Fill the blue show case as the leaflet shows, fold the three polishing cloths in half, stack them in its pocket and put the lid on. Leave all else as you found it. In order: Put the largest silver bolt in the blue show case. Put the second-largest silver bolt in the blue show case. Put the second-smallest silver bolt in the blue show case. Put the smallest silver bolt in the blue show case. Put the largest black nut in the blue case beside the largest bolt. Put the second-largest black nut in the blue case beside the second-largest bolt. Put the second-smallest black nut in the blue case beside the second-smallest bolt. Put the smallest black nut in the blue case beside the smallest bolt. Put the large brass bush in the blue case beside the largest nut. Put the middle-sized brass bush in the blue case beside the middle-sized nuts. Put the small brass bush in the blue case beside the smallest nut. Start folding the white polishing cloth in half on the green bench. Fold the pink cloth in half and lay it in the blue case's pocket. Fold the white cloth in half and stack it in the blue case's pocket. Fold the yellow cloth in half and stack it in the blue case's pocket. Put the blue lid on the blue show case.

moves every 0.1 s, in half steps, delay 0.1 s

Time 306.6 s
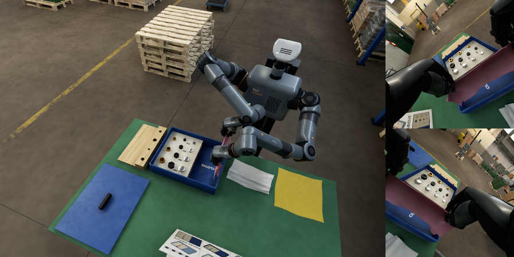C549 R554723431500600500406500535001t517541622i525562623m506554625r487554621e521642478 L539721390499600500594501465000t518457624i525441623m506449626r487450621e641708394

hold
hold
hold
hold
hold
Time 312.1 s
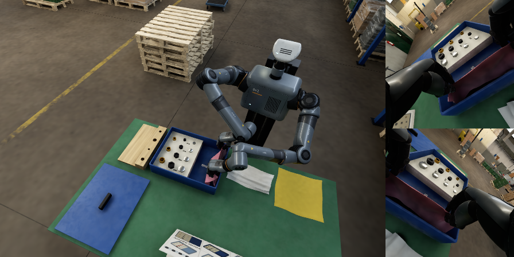C549 R553755432501600500406501535001t517541622i525562623m506554625r487554621e521657466 L537754391499600500594501465000t518457624i525441623m506449626r487450621e644722400

R504508498 L504508498
hold
hold
hold
hold
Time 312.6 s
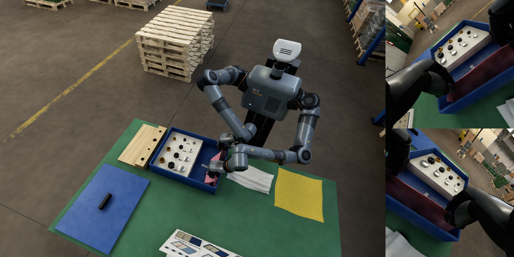C549 R554757431501600500406501535001t517541622i525562623m506554625r487554621e522659465 L538755390499600500594501465000t518457624i525441623m506449626r487450621e645723400

hold
hold
hold
hold
hold
hold
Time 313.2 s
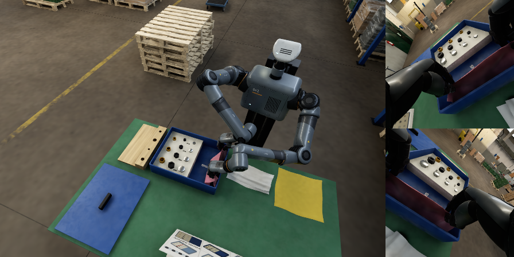C549 R554757431501600500406501535001t517541622i525562623m506554625r487554621e521659465 L538755390499600500594501465000t518457624i525441623m506449626r487450621e645723400

hold
hold
hold
hold
hold
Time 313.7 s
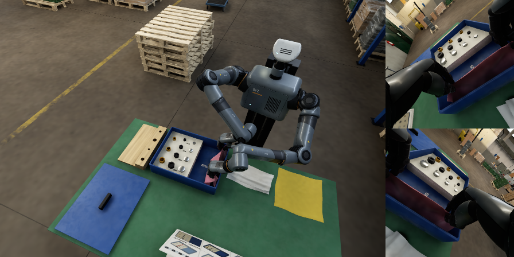C549 R554757431501600500406501535001t517541622i525562623m506554625r487554621e521659465 L537755390499600500594501465000t518457624i525441623m506449626r487450621e645723400

hold
hold
hold
hold
R496504502 L494504502
R492508504 L490508504
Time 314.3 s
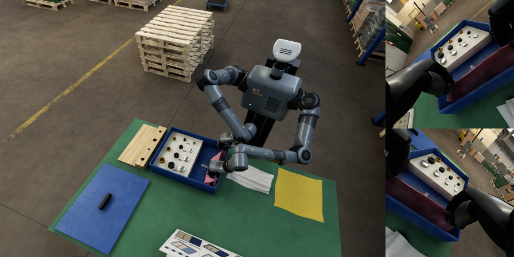C549 R554757431501600500406501535001t517541622i525562623m506554625r487554621e521659465 L537755390499600500594501465000t518457624i525441623m506449626r487450621e645723400

R486510506 L486508506
R484510508 L484510506
R484510508 L486510506
R484510506 L486510508
R486510506 L486510506
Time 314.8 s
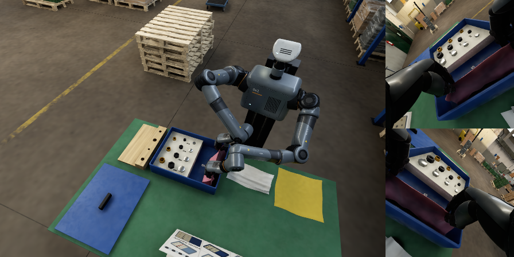C549 R550760433501600500406501535001t517541622i525562623m506554625r487554621e519660467 L533758392499600500594501465000t518457624i525441623m506449626r487450621e642723401

R486510506 L486512504
R484510506 L484512506
R484512506 L484512506
R486512506 L486512506
R486512506 L486512506
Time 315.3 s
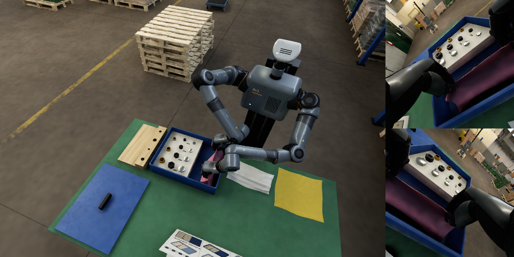C549 R546763435501600500406501535001t517541622i525562623m506554625r487554621e517661469 L529761393499600500594501465000t518457624i525441623m506449626r487450621e638723403

R486512506 L486512506
R486512506 L486512506500500502500
R486514506 L486512506
R486514506 L488514506
R488512504 L486514506
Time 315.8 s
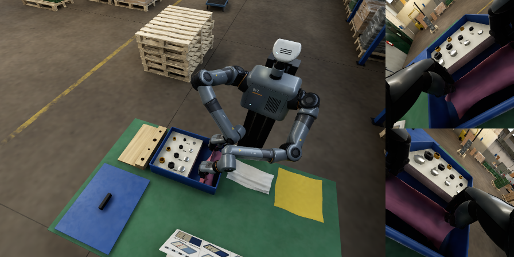C549 R542767436501600500406501535001t517541622i525562623m506554625r487554621e515662470 L525765395499600501594501465000t518457624i525441623m506449626r487450621e634724405

R488512504 L486514506
R486514504 L488514506
R486514506 L488514504
R488514506 L486514506
R488514504e502498498 L488514504
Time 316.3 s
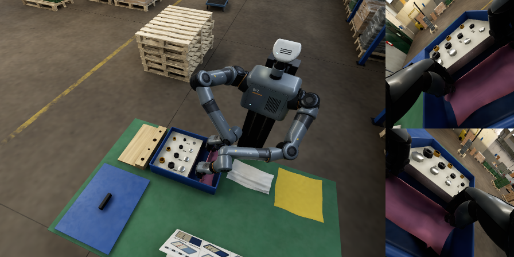C549 R538771437501600500406501535000t517541622i525562623m506554625r487554621e514664471 L521769396499600501594501465000t518457624i525441623m506449626r487450621e630724407

R488514504e502498498 L488514504
R488512504e496506502 L488514506
R488512504 L488514504
R488512504 L488512504
R492512504 L492510504
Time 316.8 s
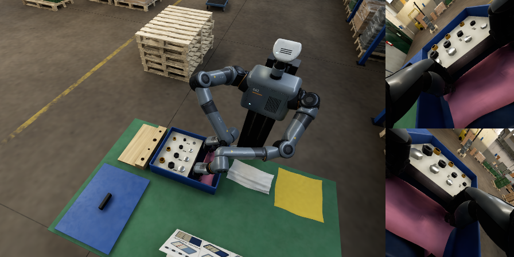C549 R535774438501600500406501535000t517541622i525562623m506554625r487554621e513665471 L518773398499600501594502465000t518457624i525441623m506449626r487450621e626724409

R494508502 L494506504500502500500
hold
R500500502 L500500500
hold
hold
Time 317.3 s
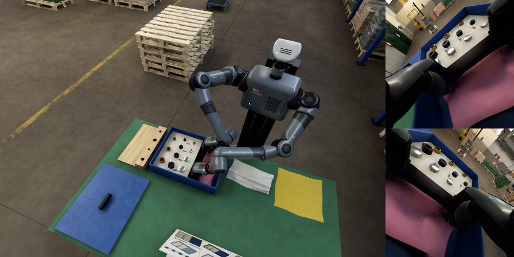C549 R534776439501600500406501535000t517541622i525562623m506554625r487554621e513666472 L517774398499600501593501464000t518457624i525441623m506449626r487450621e625723410

hold
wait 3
R502492498 L502492500
R506484498 L506484498
R508478498 L508478496
R510472496500498500500 L510472496
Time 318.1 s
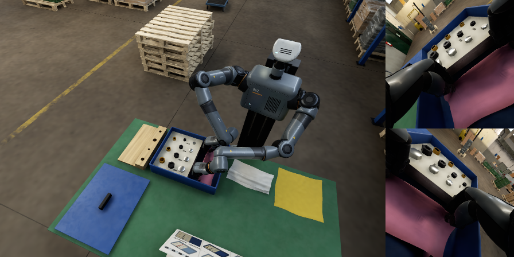C549 R534774439501600500406501535000t517541622i525562623m506554625r487554621e513665472 L518772398499600501593502464000t518457624i525441623m506449626r487450621e625723410

R512468496 L512466496500498500500
R514464496 L514462494
R516458494 L516458494e516486480
R516452494 L516452494
R518448494 L518448492
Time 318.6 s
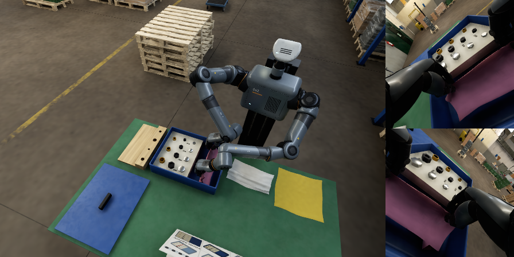C549 R538763437501600500406501534000t517541622i525562623m506554625r487554621e513660474 L521762396499600500594501465000t518457624i525441623m506449626r487450621e630721406

R520446492 L520444492
R520444492500498502500 L520442492500498498500
R522442492 L520442490
R522442492500500500500 L520442492
R520442492 L520442492
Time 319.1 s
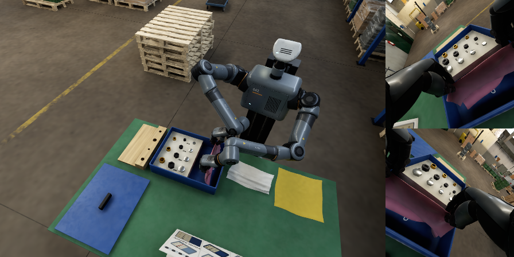C549 R543748435500600500406500533000t517541622i525562623m506554625r487554621e515652477 L527746394499600500594501466000t518457624i525441623m506449626r487450621e634717401

R520442492 L518442492
R520442492 L520440490
R522442492e514472510 L520442492
R522444492e516472508 L520442490
R524446490500498500500 L526444488502498500500
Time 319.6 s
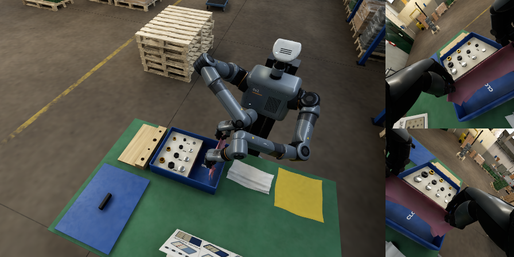C549 R549732433500600500406500533000t517541622i525562623m506554625r487554621e518645479 L532730392499600500594501465000t518457624i525441623m506449626r487450621e637712397

R526450486500496500500 L532448482502496500500
R532460480500492500500 L542460476500492500500
R536472474500488500500 L552470468500486500500
R536484470500484500500 L560484462500484498500
R534494466500480500500 L564494458500482498500
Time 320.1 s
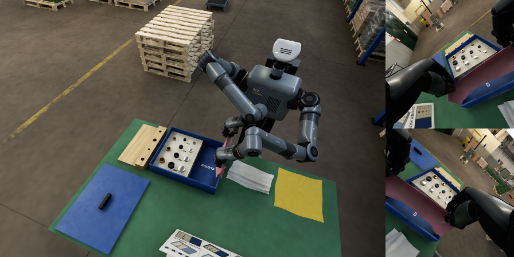C549 R557721428500600500403500526000t517541622i525562623m506554625r487554621e523640478 L544719385499600500596501473000t518457624i525441623m506449626r487450621e644709394

R528498464500478500500 L560500456500478500500
R520500462500478500500 L554500456500478500500
R512502460500478500500 L548500458500478500500
R506502460500478500500 L542502458500478498500
R500502460498476500500 L536502458500476498500e534496498
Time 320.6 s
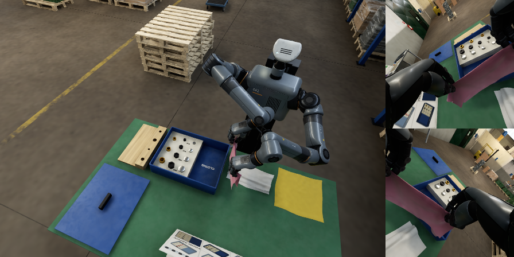C549 R563720417500600501400500505000t517541622i525562623m506554625r487554621e528641471 L559719373499600500600501494000t518457624i525441623m506449626r487450621e659712392

R498504460498476500500 L532502460500476500500e532496498
R496502458500478500500 L530502460500478500500
R494502458500478500500e506500496 L530502460500478500500
R494502456498476500500 L530502460500478500500
R496502456498476500500 L530504464500478500500
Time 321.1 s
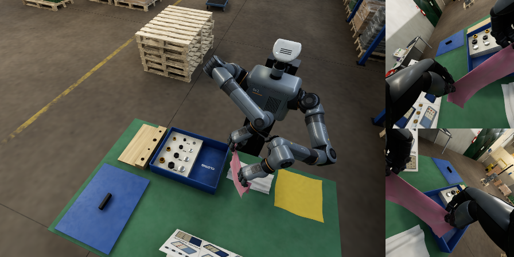C549 R562721405500600501401500483000t517541622i525562623m506554625r487554621e530642469 L568719362499600500599501516000t518457624i525441623m506449626r487450621e667711392

R496502456500478500500 L530502464500476498500
R496502454500478500500 L528502464498476498500
R494502454498478500500 L528504464498478500500
R494504454498476500500 L528504466500478500500
R494504452500476500500 L526504466500476500500
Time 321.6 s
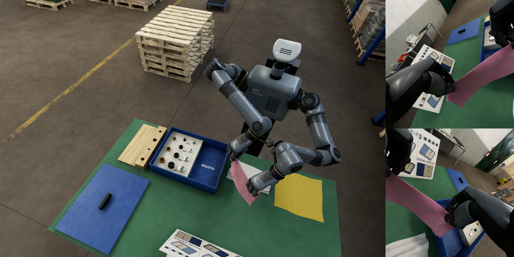C549 R561722392500600500408500462000t517541622i525562623m506554625r487554621e530644467 L576720352499600500593501537000t518457624i525441623m506449626r487450621e673712392

R492506450500478500500 L524506466500476500500
R490508448498478500500 L522508464500478500500
R488510446498478500500 L518510464498478500500
R486512446500476500500 L516512466498478500500
R486512446500476498500 L514514466500478500500
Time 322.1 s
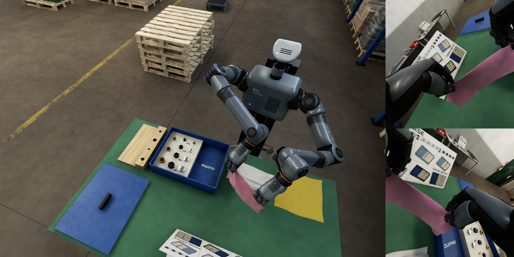C549 R559724378500600501418500442000t517541622i525562623m506554625r487554621e531649463 L582722342499600500582501557000t518457624i525441623m506449626r487450621e676712393

R486514444498478498500 L512514466500476500500
R484514442498478500500 L510514466498476498500
R484516440498476500500 L510514466498478500500
R486516440498476500500 L510514466500478500500
R486514440498478500500 L510516468500476500500
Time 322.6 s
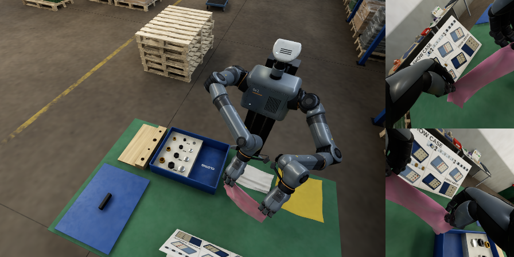C549 R554728361500600501433500425000t518541622i525562623m506554625r487554621e531657458 L586726332499600500568501574000t519457624i525441623m506449626r487450621e675713393

R488516440500478500500 L510516468498476500500
R488518440500478498500 L508518468498478500500
R488520440498478498500 L506520468500480500500
R490524444498482500500 L504524470500482500500
R490526452498486500500 L502524472500486500500
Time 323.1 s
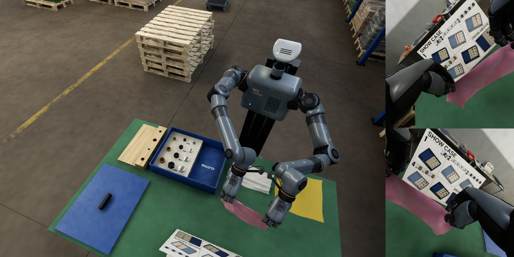C549 R551733345500600501450501413000t518541622i525562623m506554625r487554621e536669451 L588732323499600500551500586000t519457624i525441623m506449626r487450621e672713393

R492526462498490500500 L498526476500490500500
R494526472498494500500 L496526480498494500500
R496526480 L498526486
R496522484 L498522488
R498518490 L498518492500498500500
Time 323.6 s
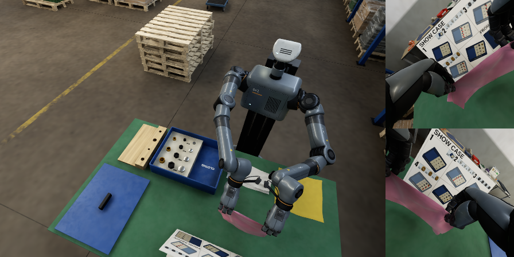C549 R549741336500600501456501410000t518541622i525562623m506554625r487554621e545680446 L587739317499600500545501589000t519457624i525441623m506449626r487450621e668715393

R498512492 L498512494
R498506496
hold
L500500500
hold
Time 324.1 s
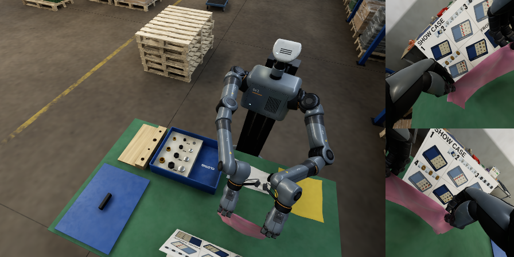C549 R549743335500600500456500410000t518541622i525562623m506554625r487554621e548684444 L587741316499600500544501590000t519457624i525441624m506449626r487450621e667715393

hold
R500500500500498500500
hold
hold
hold
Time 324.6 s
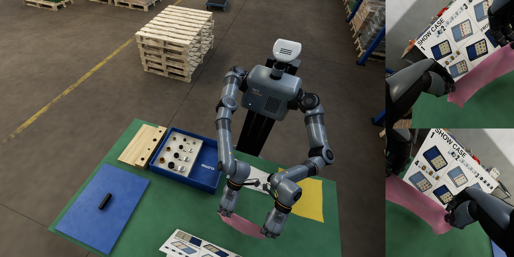C549 R549743334500600500457500410000t518541622i525562623m506554625r487554621e548684444 L587741315499600500544501590000t519457624i525441624m506449626r487450621e666715393

hold
hold
hold
R500500502
R502502506 L502502506
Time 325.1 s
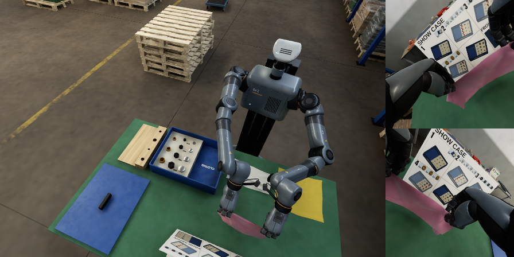C549 R549743335500600500457500410000t518541622i525562623m506554625r487554621e548684444 L587741315499600500544501590000t519457624i525441624m506449626r487450621e666715393

R504506510 L504506510
R504510512 L506510514
R504510514 L506510514
R506512516 L506512514
R506512514 L506512514
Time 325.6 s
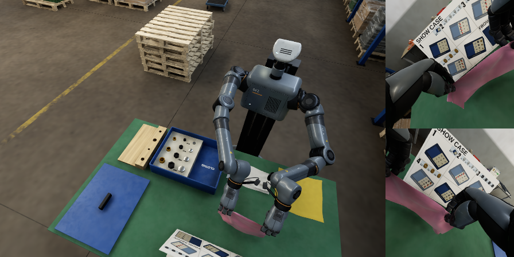C549 R550746337500600500457500410000t518541622i525562623m506554625r487554621e544682446 L588744318499600499544501590000t519457624i525441624m506449626r487450621e669717394

R506512514 L506512516
R506510516 L506512516
R506512516 L506512514
R504512516 L506512514
R506512514 L506510514e516502504
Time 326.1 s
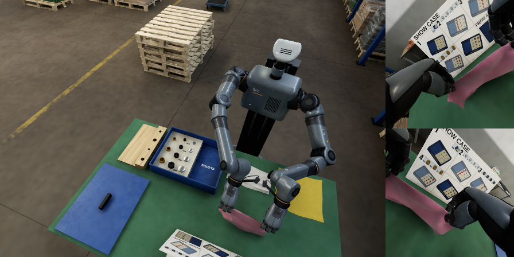C549 R551749342500600500457500410000t518541622i525562623m506554625r487554621e539681448 L590747322499600499544501590000t519457624i525441624m506449626r487450621e673720396

R506512514 L508512514
R506514514 L506512514
R506514514 L506514514502500500500
R506512514 L506514514
R506512514 L506514512
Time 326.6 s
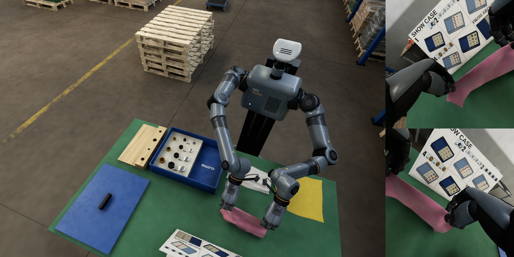C549 R553753345500600500457500410000t518541622i525562623m506554625r487554621e537679449 L591751326499600500544500590000t519457624i525441624m506449626r487450621e676722397

R506512512 L506514512
R506514512 L506514514
R506514512 L506512514
R506514512 L506514512
R504516510 L504516508
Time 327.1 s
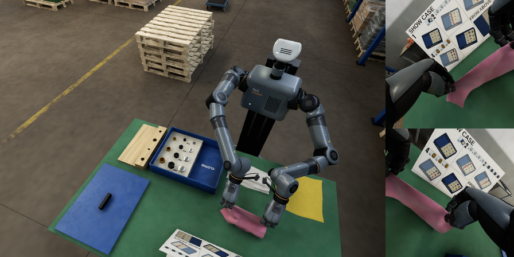C549 R555756349500600500457500410000t518541622i525562623m506554625r487554621e535679450 L593755330499600500544500590000t519457624i525441624m506449626r487450621e680724399

R502516506 L502518506
R498516500 L500518500
R496518494 L498518494
R496518490 L496516490
R498516490 L494516490
